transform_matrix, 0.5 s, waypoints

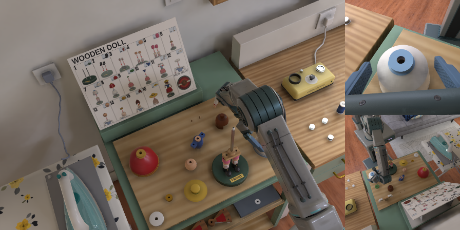R 447 -229 71, -74 -23 -64, -30 95 0, 100. Camera 71 355 1201, 50 -28 -82, -60 -79 -10
matrix: -0.606 -0.300 -0.737 0.447 -0.194 0.954 -0.229 -0.229 0.771 0.005 -0.636 0.071; gripper: 0.100

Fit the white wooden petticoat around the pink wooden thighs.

matrix: -0.606 -0.300 -0.737 0.447 -0.195 0.954 -0.229 -0.228 0.771 0.005 -0.636 0.089; gripper: 0.079
